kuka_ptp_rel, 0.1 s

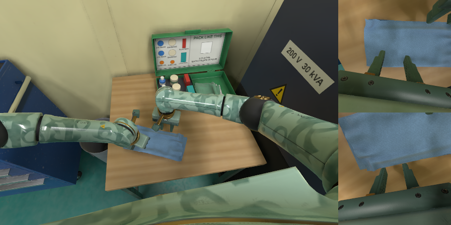R joints 53 15 -80 71 83 -92 -71, 438 -70 52, -4 1 -100, 42 91 -1, 35. L joints 70 21 -116 98 58 -64 81, 397 55 65, 28 -14 -95, -58 -81 -5, 43. Torso joints 442. Base. Head -11 56. Camera 105 -14 687, 55 -11 -83, -20 -98 0

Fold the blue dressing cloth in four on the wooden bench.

R: PTP_REL {A1 0.23, A2 -1.13, A3 0.03, A4 -1.32, A5 0.01, A6 0.03, A7 -0.20}
L: PTP_REL {A1 -1.12, A2 -0.43, A3 0.28, A4 1.03, A5 -1.88, A6 -1.70, A7 4.30}
L: GRIP(40.1)
